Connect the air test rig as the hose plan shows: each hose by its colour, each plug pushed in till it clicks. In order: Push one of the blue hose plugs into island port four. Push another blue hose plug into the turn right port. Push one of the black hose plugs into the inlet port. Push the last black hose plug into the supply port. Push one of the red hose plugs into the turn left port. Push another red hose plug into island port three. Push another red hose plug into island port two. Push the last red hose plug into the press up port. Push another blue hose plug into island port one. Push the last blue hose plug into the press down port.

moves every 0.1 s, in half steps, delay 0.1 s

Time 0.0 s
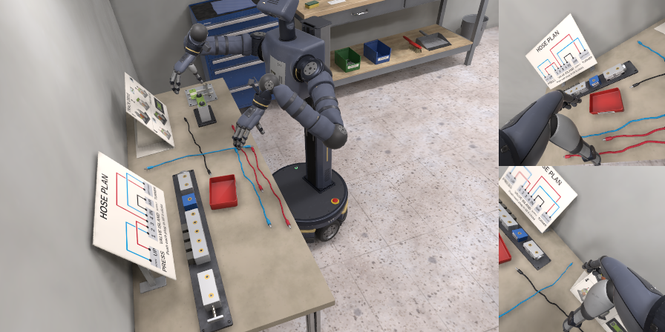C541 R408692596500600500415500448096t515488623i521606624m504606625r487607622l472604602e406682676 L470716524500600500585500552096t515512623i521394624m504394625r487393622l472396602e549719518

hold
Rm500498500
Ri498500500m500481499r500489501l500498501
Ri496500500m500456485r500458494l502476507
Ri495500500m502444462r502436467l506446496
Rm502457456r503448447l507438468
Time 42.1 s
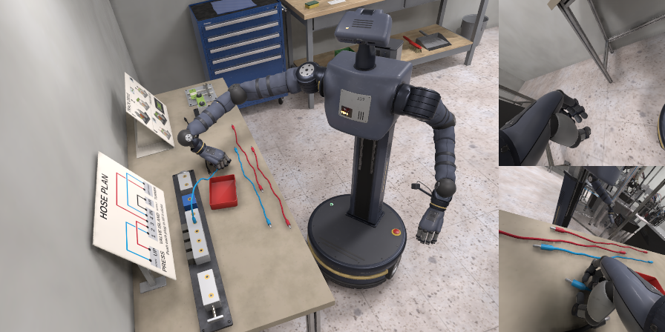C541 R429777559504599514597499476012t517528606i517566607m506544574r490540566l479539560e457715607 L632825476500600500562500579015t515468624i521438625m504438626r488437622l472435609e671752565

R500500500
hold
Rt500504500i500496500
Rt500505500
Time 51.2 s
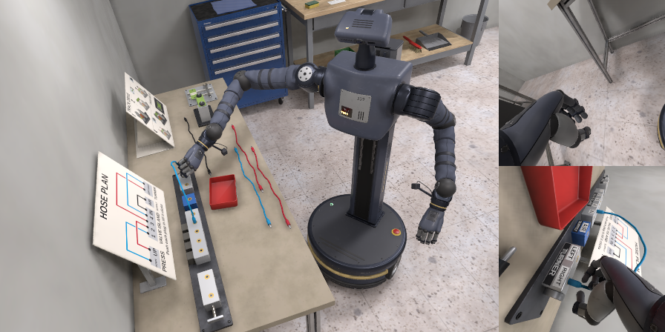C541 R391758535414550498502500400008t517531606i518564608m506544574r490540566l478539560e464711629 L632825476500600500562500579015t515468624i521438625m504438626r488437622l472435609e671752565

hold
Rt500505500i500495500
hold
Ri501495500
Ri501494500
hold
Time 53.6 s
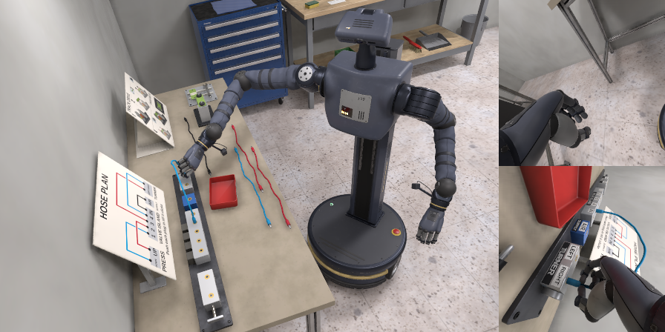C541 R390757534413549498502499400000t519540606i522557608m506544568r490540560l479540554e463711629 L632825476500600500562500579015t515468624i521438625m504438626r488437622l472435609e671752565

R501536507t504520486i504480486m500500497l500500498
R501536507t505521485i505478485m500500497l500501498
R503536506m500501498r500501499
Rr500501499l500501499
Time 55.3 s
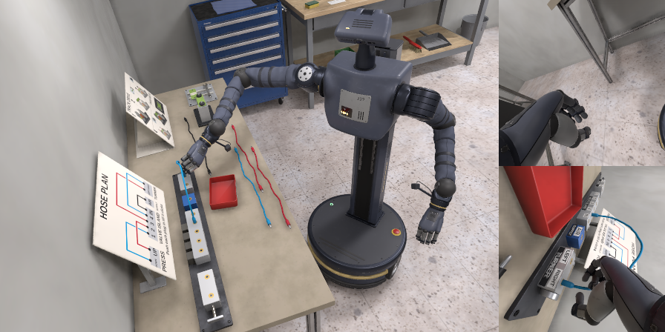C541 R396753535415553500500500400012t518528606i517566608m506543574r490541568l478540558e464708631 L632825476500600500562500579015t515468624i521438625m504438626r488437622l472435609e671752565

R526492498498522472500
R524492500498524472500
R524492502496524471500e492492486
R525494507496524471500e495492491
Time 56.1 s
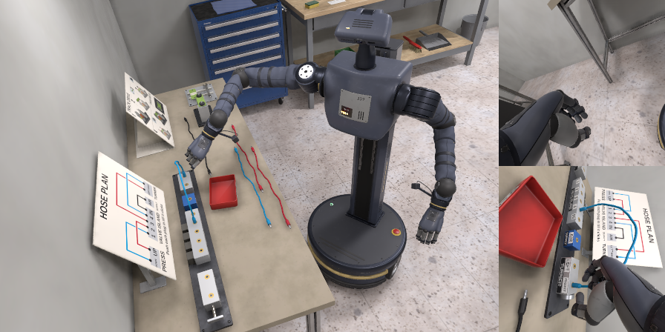C541 R408752538447583519466500406012t518528606i517566608m506543574r490540567l479540559e463707628 L632825476500600500562500579015t515468624i521438625m504438626r488437622l472435609e671752565

R515506519488522473500
R512506522487524474500
R510508523487524474500
R510508523485524475500
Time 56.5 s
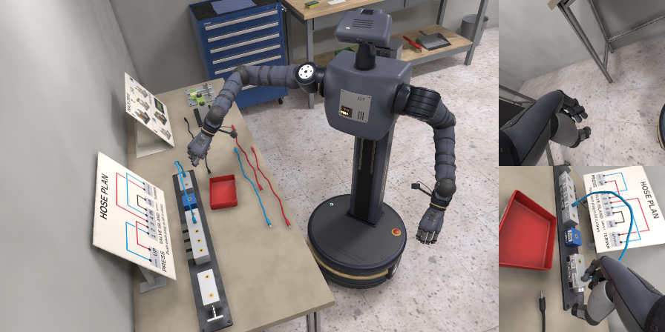C541 R412753542468593518450500413012t518528606i517566608m506543574r490540567l479540559e463705630 L632825476500600500562500579015t515468624i521438625m504438626r488437622l472435609e671752565

R508510523484524477500
R505510523484524477500
R505512523483522478500
R505512523481522479500
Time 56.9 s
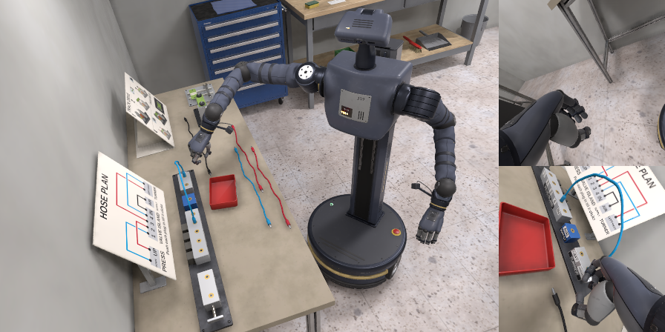C541 R414756547487599511436500423012t518528606i517566608m506543574r490540567l479540559e465703634 L632825476500600500562500579015t515468624i521438625m504438626r488437622l472435609e671752565

R506514524481524479500
R506516521481524479500
R505518520480524481500
R505520517478522482500
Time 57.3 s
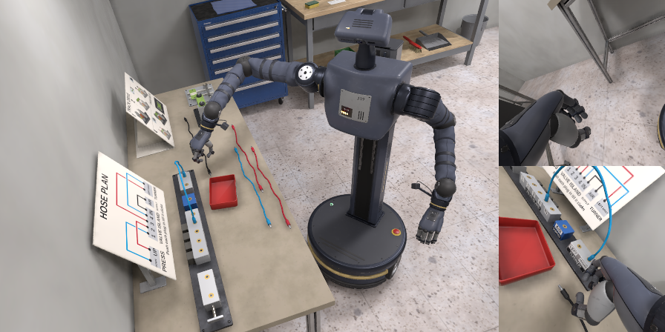C541 R416759551503600497423500436012t518528606i517566608m506543574r490540567l479540559e468699639 L632825476500600500562500579015t515468624i521438625m504438626r488437622l472435609e671752565

R505522517477522483500
R505524514475524485500
R504524510475524485500
R503528506477522486500
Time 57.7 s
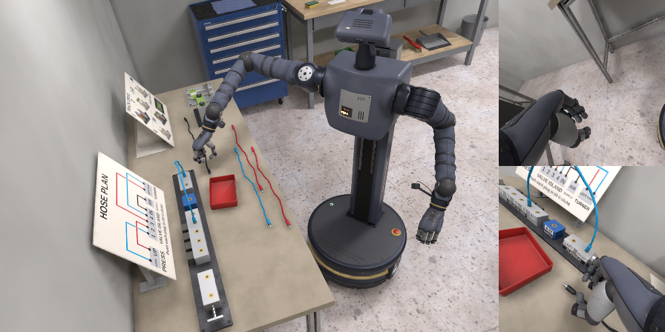C541 R417764554513597478413500450012t518528606i517566608m506543574r490540567l479540559e471695643 L632825476500600500562500579015t515468624i521438625m504438626r488437622l472435609e671752565

R501532504481518491500
R501526501486512494500
R500512500
R500504500
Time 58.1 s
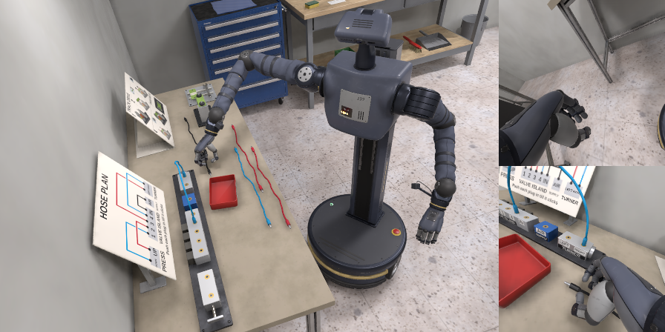C541 R418769554516592464408500460012t518528606i517566608m506543574r490540567l479540559e472694644 L632825476500600500562500579015t515468624i521438625m504438626r488437622l472435609e671752565

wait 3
R500500500
hold
R501500499
hold
hold
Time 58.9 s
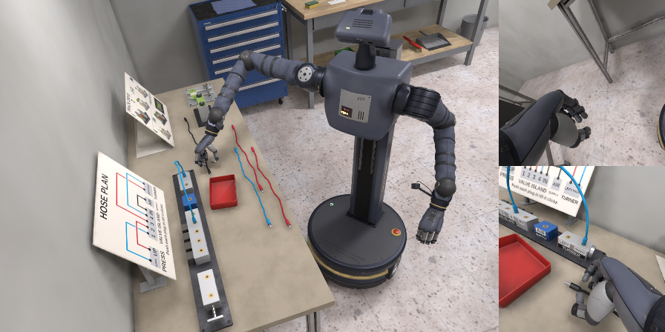C541 R418769554516592464408500460012t518528606i517566608m506543574r490540567l479540559e472694644 L632825476500600500562500579015t515468624i521438625m504438626r488437622l472435609e671752565

hold
R496524496500510500500
R490546493500518500500
R492548491500514500500
R494534497500506500500
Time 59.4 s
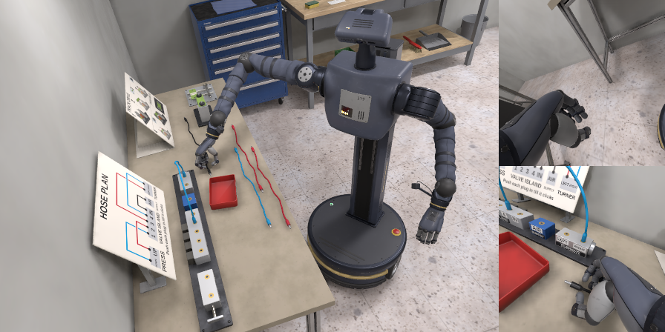C541 R417774553513592463406500466012t518528606i517566608m506543574r490540567l479540559e470697642 L632825476500600500562500579015t515468624i521438625m504438626r488437622l472435609e671752565

R500518500
R501506501500502500500
hold
R500506500500500500500 L499500499
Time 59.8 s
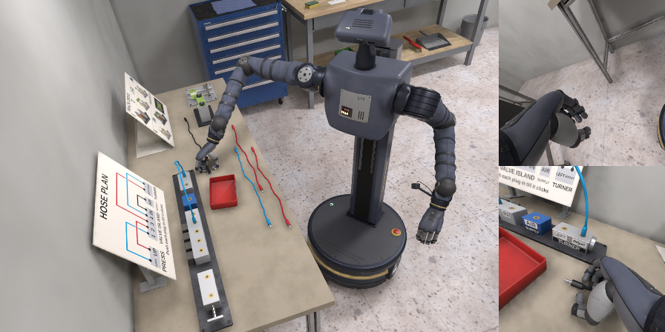C541 R416778552512592463405500469011t518528606i518566608m506543574r490540567l479540559e469699641 L632825476500600500562500579015t515468624i521438625m504438626r488437622l472435609e671752565

hold
Rt499501501
Rt499504501i500496501
hold
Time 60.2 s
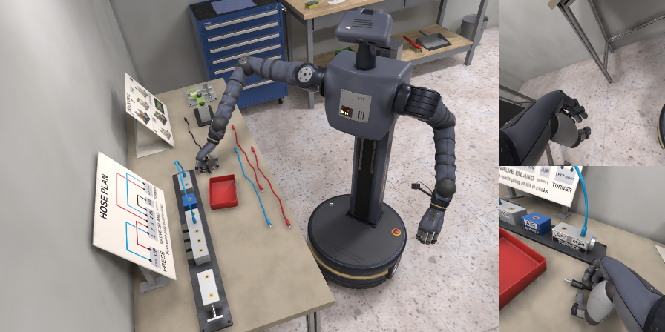C541 R416779552512592462405500469011t518528606i518566607m506543574r490540567l479540559e469699641 L632825476500600500562500579015t515468624i521438625m504438626r488437622l472435609e671752565

Rt500504500i501495500
Rt500503500i501495500
Ri501495500
Rt499502500i500495500
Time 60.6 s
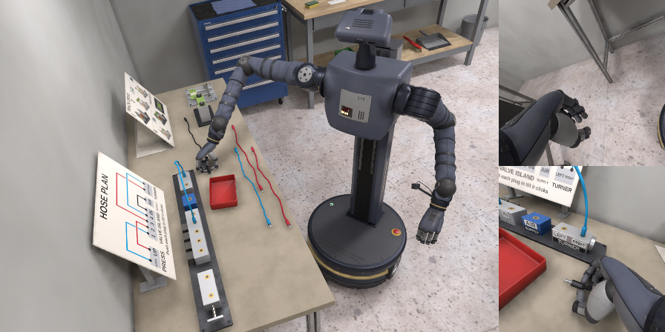C541 R416779552512592462405500469004t518532606i519560608m506543574r490540567l479540559e469699641 L632825476500600500562500579015t515468624i521438625m504438626r488437622l472435609e671752565

Rt499502500i500495500
Rt500502498i501496498r500500499
Rt501512494i502489493m500500497r500500497l500500498
Rt502520488i504482487
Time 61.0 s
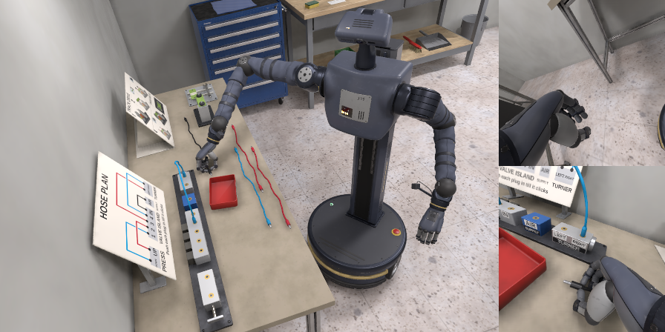C541 R416779552512592463405500469002t518533606i519557607m506543574r490540566l479540559e469699641 L632825476500600500562500579015t515468624i521438625m504438626r488437622l472435609e671752565

R501500501t502521487i504481486m500500497r500500497l501500497
R501478501t503522487i505480487m500500497r500500497
R503452497504498502500t502521488i504481488m500500497l501501498
R513426491513496505500t501517491i503484491m500500497r500500497l500500498
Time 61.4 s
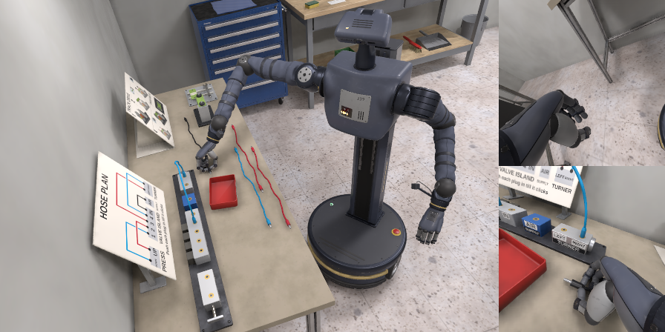C541 R416776553512592463405500469000t518535605i519555607m506544570r490540563l479540556e470698641 L632825476500600500562500579015t515468624i521438625m504438626r488437622l472435609e671752565

R528414483522494507500t501513493i503487493m500500497r500500497l500500498
R548416472528494510500t501512493i502488493m500500497l500500498
R564426463528494510500t501515492i503485492m500500497r500501497l500501498
R575436458529494511500t502517490i504483489m500500497l500501498
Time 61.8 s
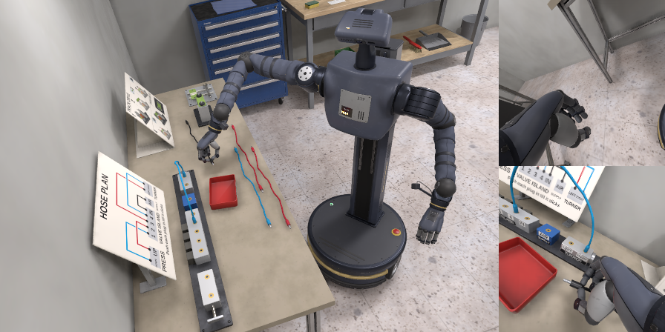C541 R423759549508597479406500466000t518535606i520556608m506544566r490540560l478540553e470696642 L632825476500600500562500579015t515468624i521438625m504438626r488437622l472435609e671752565

R581442455529492511500t503520488i503481487r500501497l500501498
R583444454529492511500t503522486i504480485m500501498r500501498
R583446454528492510500t504524484i505478483l500501499e460546418
R583446454526490511500m500501499r500501499e459536402
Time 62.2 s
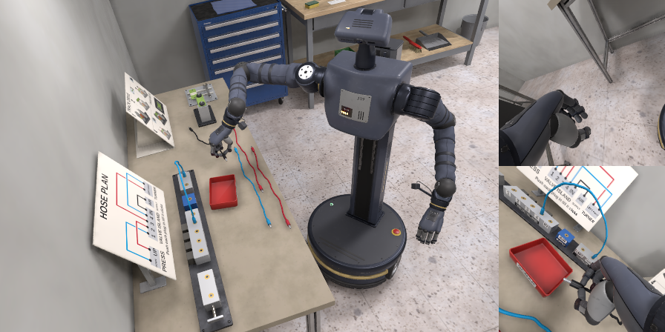C541 R440746540500600500408500461000t517536606i519555608m506544563r490541557l478541551e465703634 L632825476500600500562500579015t515468624i521438625m504438626r488437622l472435609e671752565

R583446454525486512500r500501499
R584444453524480511500
R584446453521476511500e475500384
R578450455518474511500e483470393
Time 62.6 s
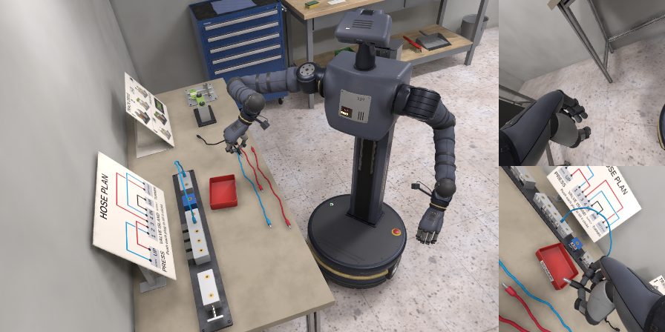C541 R457735531491598516413500451000t517536606i519555608m506545563r490542556l478542551e457709612 L632825476500600500562500579015t515468624i521438625m504438626r488437622l472435609e671752565

R575452458517474509500e487438409
R575450458517474509500e494406413 Le501500499
R578446458516474512500e507390410
R581444455516474515500e517390409
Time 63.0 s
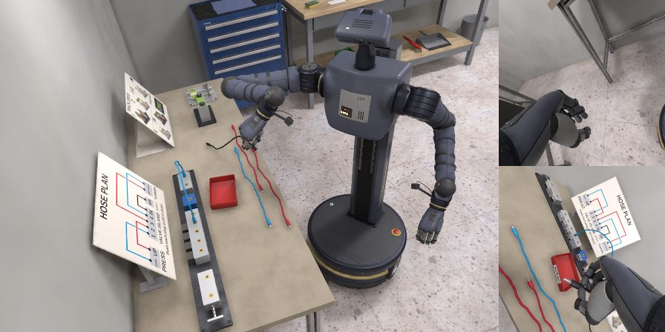C541 R475722521477594526426500433000t517536606i519555608m506545563r490542556l478542551e454691587 L632825476500600500562500579015t515468624i521438625m504438626r488437622l472435609e671752565

R581446455515472516500e531396409
R577446451514472515500r500501500e543392420
R570450446512470513500t503520487i504481487r500501499e552394433
R524474446511468515500t502517490i503484490m500501499l500500499e537424472
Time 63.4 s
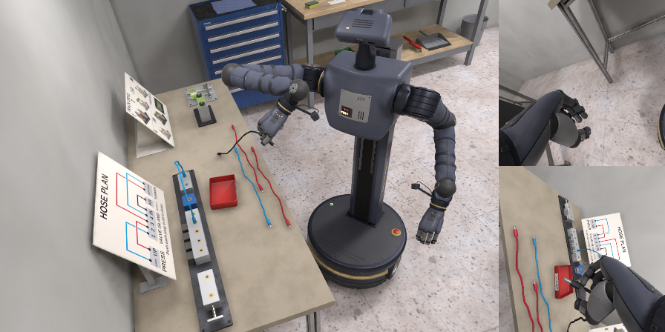C541 R489712512462588529439500421000t517536606i519555608m506545563r490543556l478542551e460674573 L632825476500600500562500579015t515468624i521438625m504438626r488437622l472435609e671752565

R461508449508466514500t502514492i503486492e504482513
R417534460508466514500t502516491i503484490e477524540
R401544472506466516500t503519489i504482488l501500501e469540552
R402546476505466517500t504521487i505480486m500499501
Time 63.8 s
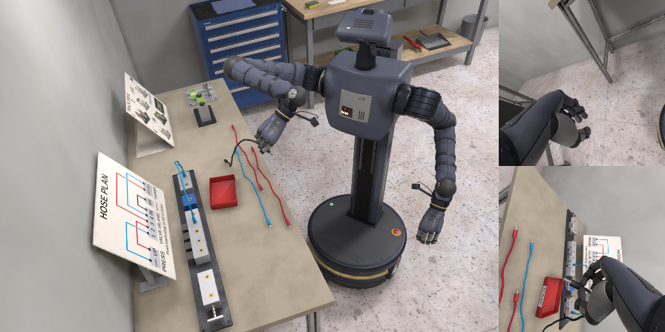C541 R480714502446580524460501408000t517535607i519555608m506546562r490543555l478542550e463666572 L632825476500600500562500579015t515468624i521438625m504438626r488437622l472435609e671752565

R406544475503464519500t504523485i505479484
R406544475502464517500t504525483i505478482
R405546476501466518500
R402548476501466518500e485538555
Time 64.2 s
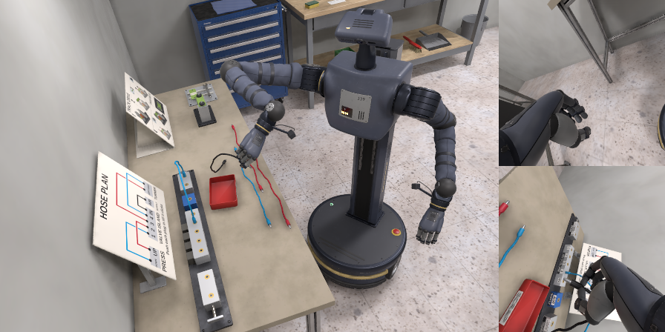C541 R460723496432572511484501401000t517536607i519555608m506545563r490543555l478542551e457675583 L632825476500600500562500579015t515468624i521438625m504438626r488437622l472435609e671752565

R402546476499464520500
R405544476498464518500
R405546479498466518500
R403548477495466518500
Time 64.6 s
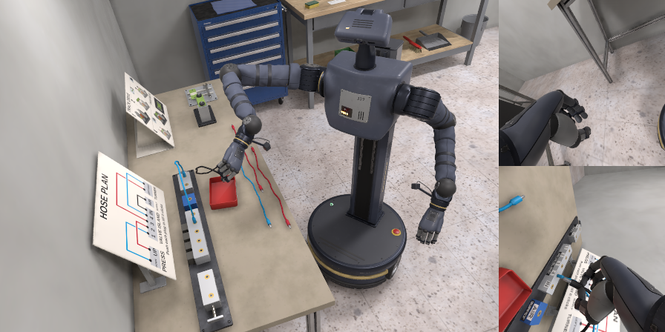C541 R439732490422562493509500400000t517536607i519555608m506545563r490543555l478542551e455683592 L632825476500600500562500579015t515468624i521438625m504438626r488437622l472435609e671752565

R403550477495464518500
R408550476493464520500
R410552476492466518500
R423554478492470515500
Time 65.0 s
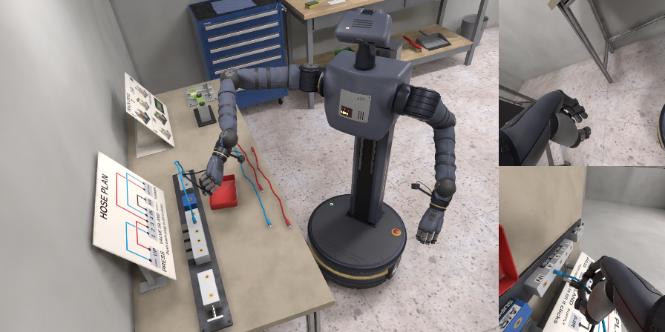C541 R419741483419551471534500406000t517536607i519555608m506545563r490543555l478542551e454691596 L632825476500600500562500579015t515468624i521438625m504438626r488437622l472435609e671752565

R437552479492472512500
R453546484495480510500
R466538490
R480524493t504522485i505479485
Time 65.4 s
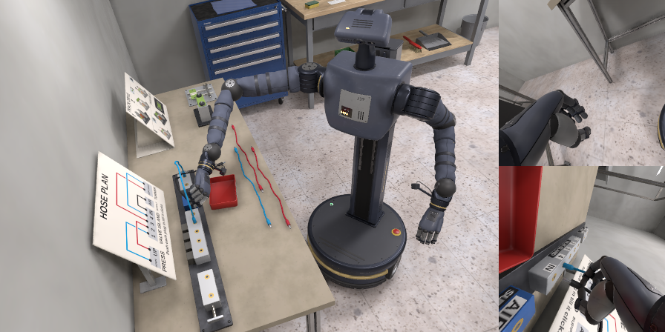C541 R407751478421543456549500413000t517536607i519555608m506545563r490543555l478542551e454700592 L632825476500600500562500579015t515468624i521438625m504438626r488437622l472435609e671752565

Rt503518489i504483489m500501499l500500499
R497502500t502514492i503487492m500501498r499501499
Rt502512493i503488493m500501499
hold
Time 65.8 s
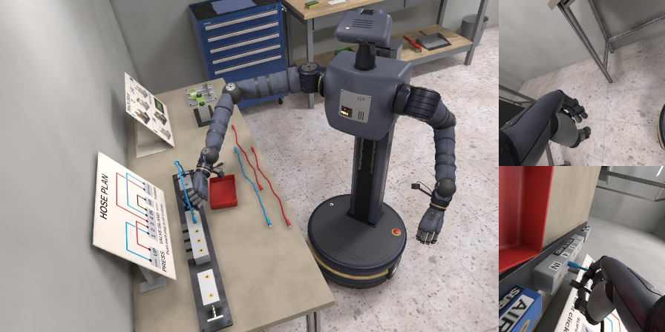C541 R405753477421543455549500413000t517536607i519555608m506546561r490544555l478542550e454704590 L632825476500600500562500579015t515468624i521438625m504438626r488437622l472435609e671752565

Rm500499501r500500501l500500501
hold
hold
hold
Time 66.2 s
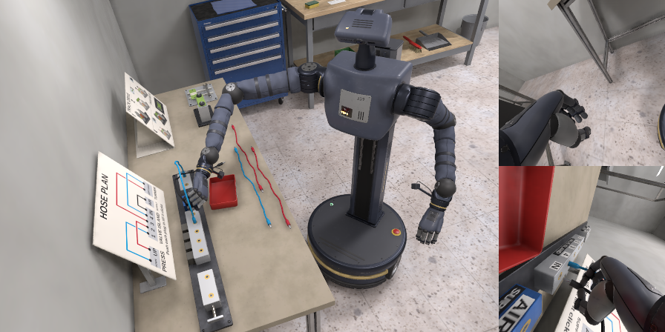C541 R405753477421543455549500413000t517535607i519555608m506545562r490544556l478542551e454704590 L632825476500600500562500579015t515468624i521438625m504438626r488437622l472435609e671752565

R500506497
R502512496
R502514496
R501512499500498500500
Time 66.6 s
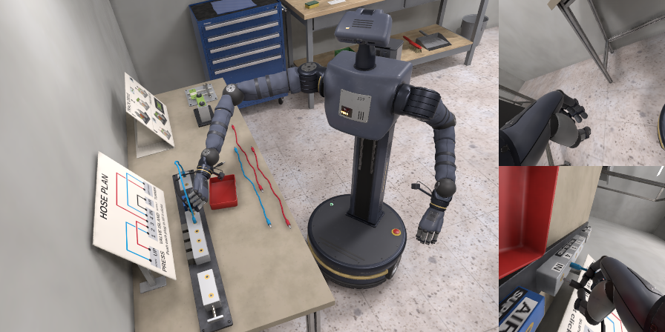C541 R405755477421543456549500413000t517535607i519555608m506545562r490544556l478542551e454705589 L632825476500600500562500579015t515468624i521438625m504438626r488437622l472435609e671752565

R506510500502498496500
R508504503505498493500
R511504503506498492500t502514492i503487491r500499500
R510504502506498492500t502517491i503484490
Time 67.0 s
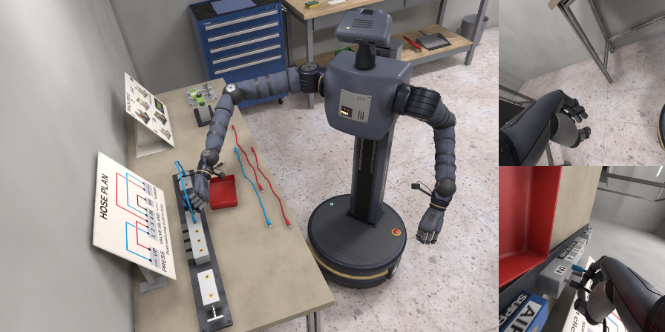C541 R406756477423546455550500414000t517535607i519555609m506545562r490544556l478542551e454704589 L632825476500600500562500579015t515468624i521438625m504438626r488437622l472435609e671752565

R506504503505500493500t502515492i503486491
R503504503t503517490i503484489
Rt504519488i504482487
Rt504522486i504480485
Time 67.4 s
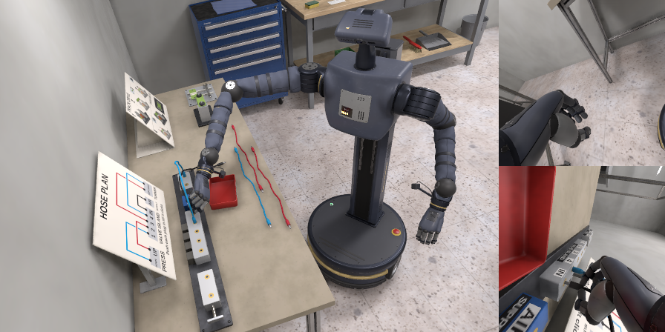C541 R407756477425549456550500414000t516535607i519555609m506545562r490543556l478542551e454699587 L632825476500600500562500579015t515468624i521438625m504438626r488437622l472435609e671752565

Rt505524484i505478483
Rt505526482i506477481
hold
hold
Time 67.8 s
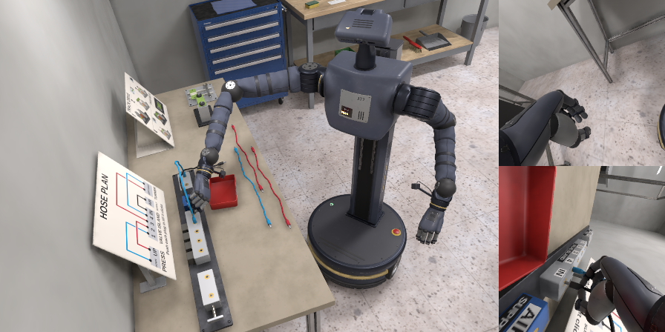C541 R407756477425550456550500414000t516535607i519555609m506545562r490543556l478542551e454699587 L632825476500600500562500579015t515468624i521438625m504438626r488437622l472435609e671752565

R500514503
R498524504
R495532507
R494532508
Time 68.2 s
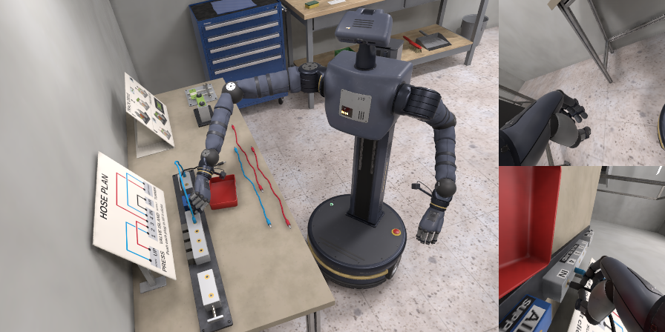C541 R407758477425549456550500414000t515536607i518555609m506545562r490543556l478542551e454701587 L632825476500600500562500579015t515468624i521438625m504438626r488437622l472435609e671752565

R494536508
R493538510
R493534507
hold
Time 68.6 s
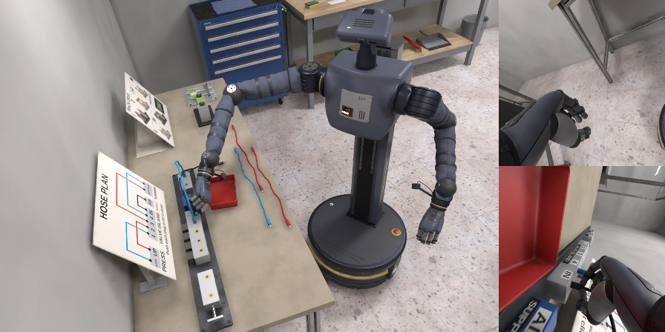C541 R407760477425549455551499414000t514536607i518556609m506545562r490543556l478542551e454704588 L632825476500600500562500579015t515468624i521438625m504438626r488437622l472435609e671752565

R493530507
hold
hold
hold
hold
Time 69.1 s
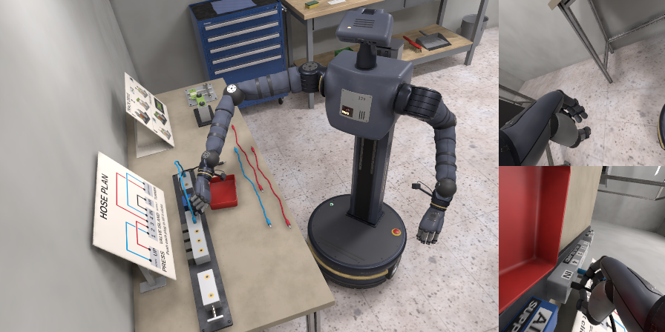C541 R407760477425549455551499414000t514536607i518556609m506545562r490543556l478542551e454704588 L632825476500600500562500579015t515468624i521438625m504438626r488437622l472435609e671752565

hold
R496520504m500500501
R497512503t506518489i504483487m500500503r500499502l501499502
R499504501t505505497i501498495m500498507r500499503
R500498500t504494500i499509499m500499507r500498508l501498507
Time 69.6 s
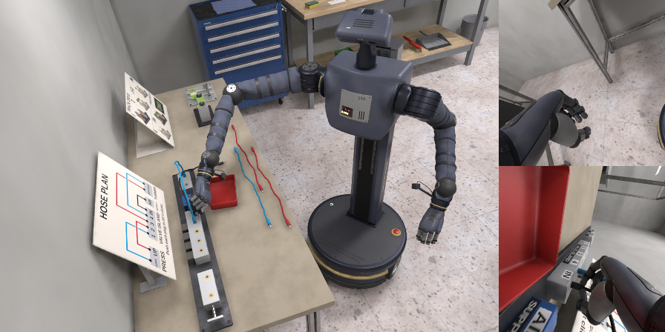C541 R407760477425549456550499414000t514536607i518555609m506545563r490543556l478542551e454703587 L632825476500600500562500579015t515468624i521438625m504438626r488437622l472435609e671752565

R501498499t503492501i499510499r500499505l500499504 L500500500
R507496499t502490501i499510500m500500503l500499503
R519480509t500495500i499505500m500500502r500500502l500500502
R533466521501498499500t500499499i500501500m500500504
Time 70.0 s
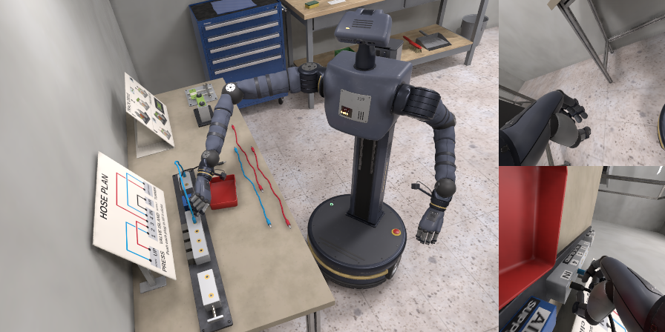C541 R408760477425550456550500414010t518529607i518565607m506544570r490541563l478540557e454702587 L632825476500600500562500579015t515468624i521438625m504438626r488437622l472435609e671752565

R552462533506496489500r500500502 L501500501
R560470542512494478500r500500502l501500501
R542482537512494481500t500501500i500499500
R516492526509498489500
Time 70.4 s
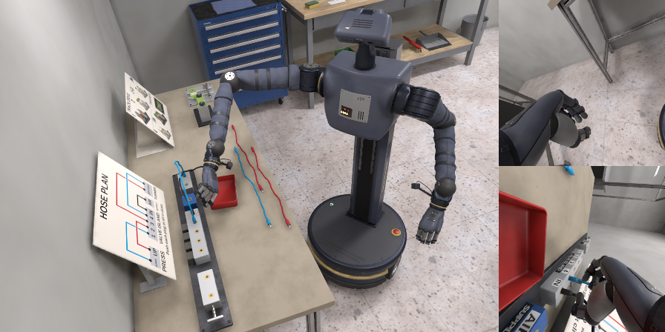C541 R419753484431557456553500415012t518528606i518566607m506543574r490541565l478540558e454689593 L632825476500600500562500579015t515468624i521438625m504438626r488437622l472435609e671752565

R505500520506498492500l500499501
R503498519506498492500 L497500500
R506496519505498493500
R508494517505498493500e505478506
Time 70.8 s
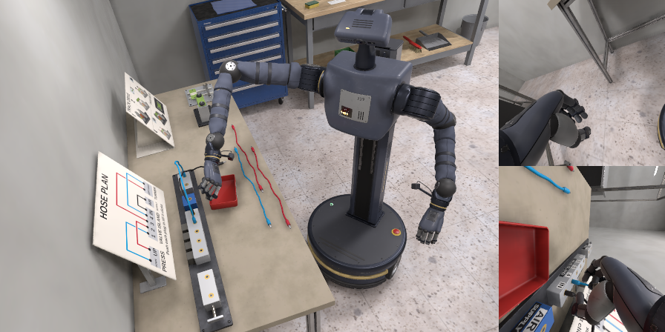C541 R421752489436564458555500416011t518528606i517566607m506543574r490541566l479539559e456679594 L632825476500600500562500579015t515468624i521438625m504438626r488437622l472435609e671752565

R509498519505498493500e502490511
R506498519505498493500e502494517
R505500523506498492500e500502521
R505498547512496484500e501506540
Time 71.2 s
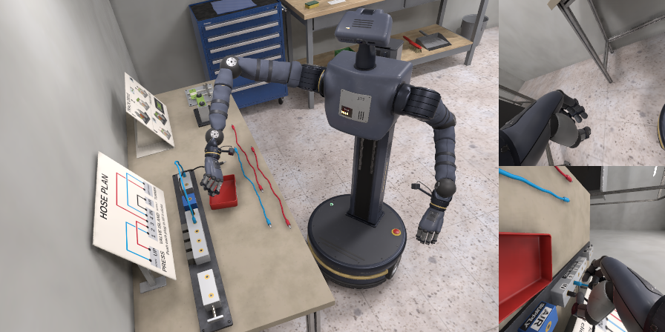C541 R423751493440568459556500417011t518528606i517566607m506543574r490541566l478539560e457677597 L632825476500600500562500579015t515468624i521438625m504438626r488437622l472435609e671752565

R502498574518494475500e503514562
R500498589521492473500e504524570
R496500593522490471500e506532565
R495500592524490470500e506538557
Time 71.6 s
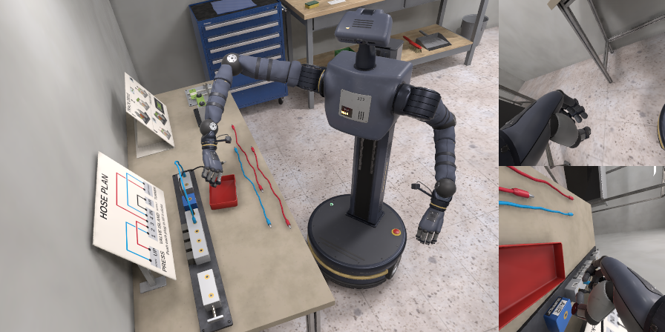C541 R424752507453581465560500420011t518528606i517566607m506543574r490541566l478539560e457679608 L632825476500600500562500579015t515468624i521438625m504438626r488437622l472435609e671752565

R496500590524490470500e506542548
R497500592524490470500e504538534
R496500593524490473500e503530524
R497500592525490474500e505520520
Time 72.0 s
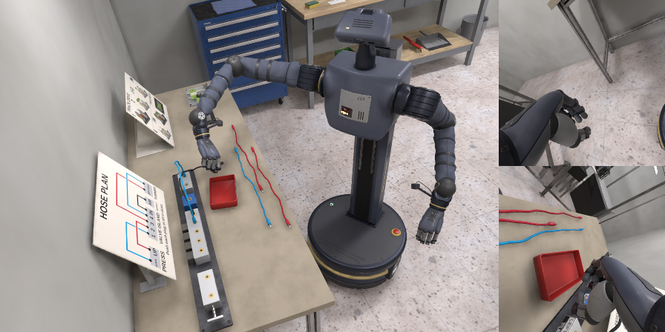C541 R425752527473594477565500424011t518528606i517566607m506543574r490541566l478539560e459688619 L632825476500600500562500579015t515468624i521438625m504438626r488437622l472435609e671752565

R497500592527492473500
R498506589527492473500
R496516585527490473500
R498536572527490473500
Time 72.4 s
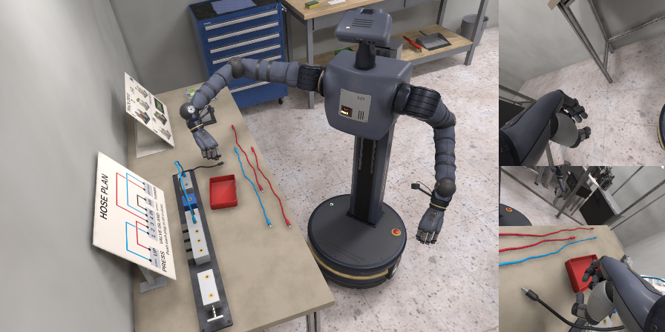C541 R425753547493600494570501429011t518528606i517566607m506543574r490541566l478539560e460691622 L632825476500600500562500579015t515468624i521438625m504438626r488437622l472435609e671752565

R499558552525490474500e486520458
R499566528521490481500
R501560510515494486500
R501536501509496492500
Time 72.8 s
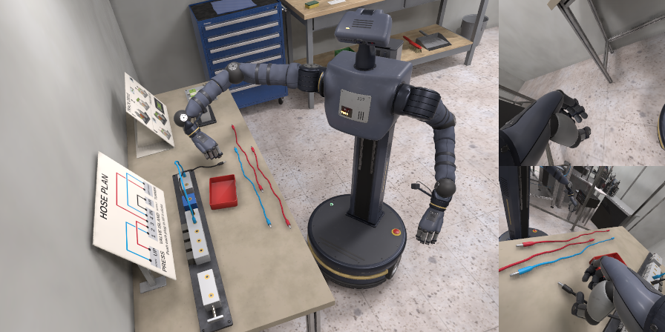C541 R425764560510599511575500434011t518528606i517566607m506543574r490541566l478539560e457694615 L632825476500600500562500579015t515468624i521438625m504438626r488437622l472435609e671752565

R501516499
hold
R500500500
hold
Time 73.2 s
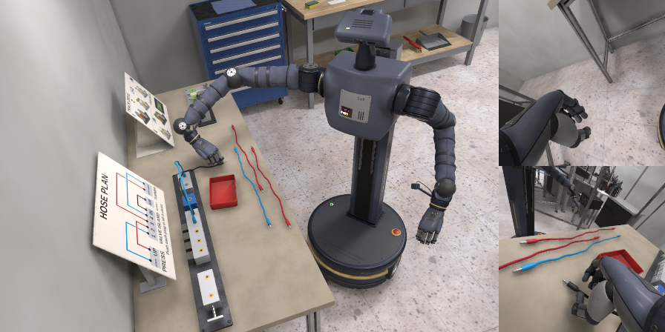C541 R426769560514598516576500435011t518528606i517566607m506543574r490541566l478539560e456696610 L632825476500600500562500579015t515468624i521438625m504438626r488437622l472435609e671752565

hold
R501508499499514501500
R504518499497528506500
R504524502497534506500
